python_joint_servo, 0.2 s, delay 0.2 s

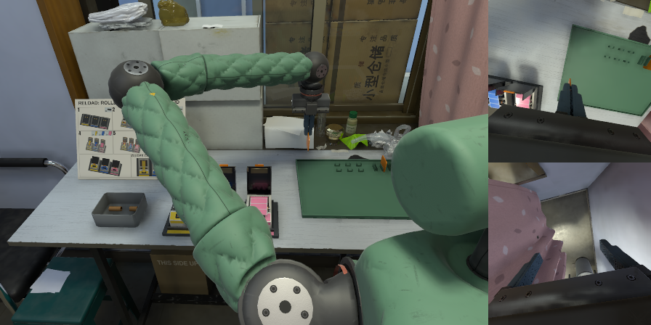R joints -29 128 28 94 122 -82 20, 755 -519 277, 0 0 -100, 0 -100 0, 110. L joints 121 39 -111 107 112 -83 61, 733 137 212, 1 0 -100, -1 -100 0, 2. Torso joints 457. Base. Camera -219 263 726, 83 8 -56, 6 -100 -4
right.servo_j([-0.509, 2.228, 0.495, 1.637, 2.128, -1.428, 0.352])
right.gripper.move(0.110)
left.servo_j([2.114, 0.689, -1.941, 1.863, 1.951, -1.445, 1.069])
left.gripper.move(0.002)
torso.move(0.457)
base.move(0.000, 0.000, 0.000)

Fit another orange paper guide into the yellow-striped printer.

right.servo_j([-0.511, 2.228, 0.495, 1.635, 2.128, -1.428, 0.351])
left.servo_j([2.165, 0.897, -1.980, 1.976, 1.918, -1.499, 0.987])
left.gripper.move(0.000)
